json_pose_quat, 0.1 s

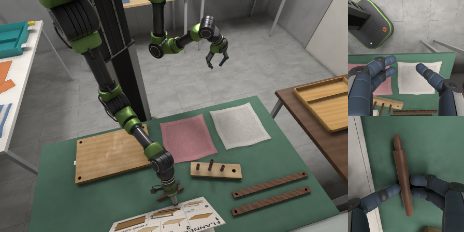R 528 -356 800, 0 0 -100, -84 54 -1, 17, tips 0 -18 129, 12 15 131, -12 16 131. L 374 294 1068, 0 0 -100, 72 70 0, 36, tips 0 27 145, 12 -26 147, -12 -26 146. Base. Camera 722 -533 1773, -38 46 -80, 81 59 -4
{"right": {"position": [0.528, -0.356, 0.800], "rotation": [0.001, -0.481, 0.877, -0.002], "gripper": 0.017, "thumb": [0.000, -0.018, 0.129], "index": [0.012, 0.015, 0.131], "middle": [-0.012, 0.016, 0.131]}, "left": {"position": [0.374, 0.294, 1.068], "rotation": [0.000, 0.390, 0.921, 0.002], "gripper": 0.036, "thumb": [0.000, 0.027, 0.145], "index": [0.012, -0.026, 0.147], "middle": [-0.012, -0.026, 0.146]}, "base": [0.000, 0.000, 0.000]}

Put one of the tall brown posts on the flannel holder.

{"right": {"position": [0.527, -0.356, 0.798], "rotation": [0.000, -0.481, 0.877, -0.001], "gripper": 0.008, "thumb": [0.000, -0.014, 0.130], "index": [0.012, 0.010, 0.131], "middle": [-0.012, 0.011, 0.131]}, "left": {"rotation": [-0.001, 0.390, 0.921, 0.002], "index": [0.012, -0.026, 0.146]}}
